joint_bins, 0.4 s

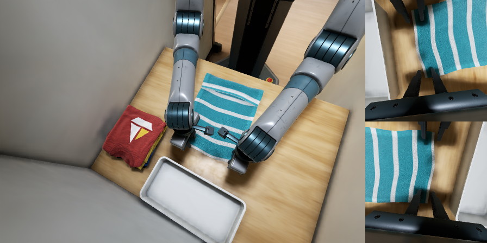R joints 28 0 -15 72 9 -97 -66, 638 -139 55, 3 4 -100, 99 -15 2, 32. L joints 35 -4 -26 62 16 -92 -74, 655 39 58, 1 -9 -100, -99 15 -3, 32. Torso joints 920. Camera 789 -23 812, -27 -21 -94, -31 94 -12

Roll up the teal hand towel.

136 127 129 103 131 137 124 64 141 120 126 88 126 143 126 64 128
